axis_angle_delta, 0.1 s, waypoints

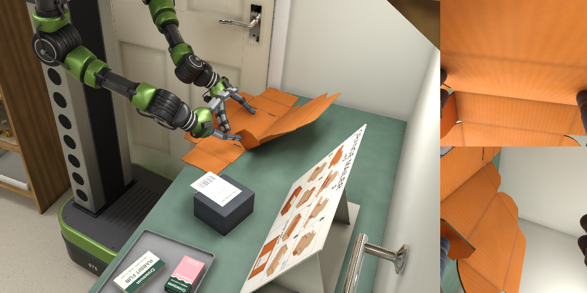R 496 11 124, 44 89 -10, -31 26 91, 126, tips 0 -76 145, 12 74 147, -12 74 147. L 450 130 20, 72 -13 -68, 12 99 -5, 126, tips 0 74 146, 12 -74 147, -12 -74 147. Base. Camera 1040 -990 908, -40 67 -62, 85 52 2

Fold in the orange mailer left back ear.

right position: 3.2 -3.2 -1.4; rotation: -0.21 0.72 -0.67 13.4; thumb: 0.0 0.0 0.0; index: 0.0 0.0 0.0; middle: 0.0 0.0 0.0
left position: -0.1 0.3 0.9; rotation: -0.37 0.74 -0.56 1.0; gripper: 11.5; thumb: 0.0 -1.0 0.3; index: 0.0 1.1 0.3
base: 0.0 0.0 0.0
